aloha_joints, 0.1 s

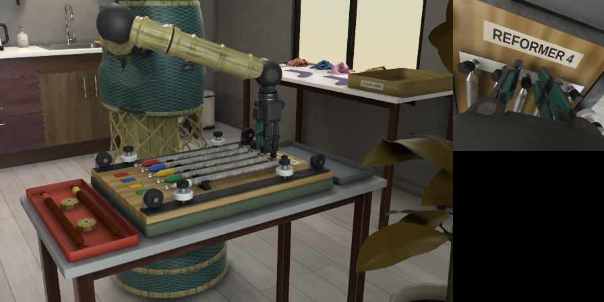R joints 102 31 65 99 -83 -70 -19, 753 -72 104, 0 0 -100, 99 -11 0, 33. Torso joints 584. Base. Camera 1875 -1136 556, -75 60 -29, 62 78 -1
[1.783, 0.548, 1.134, 1.735, -1.440, -1.228, -0.337, 0.29, 0.584, 0.000, 0.000, 0.000]

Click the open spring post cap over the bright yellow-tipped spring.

[1.803, 0.551, 1.145, 1.739, -1.421, -1.246, -0.341, 0.29, 0.584, 0.000, 0.000, 0.000]
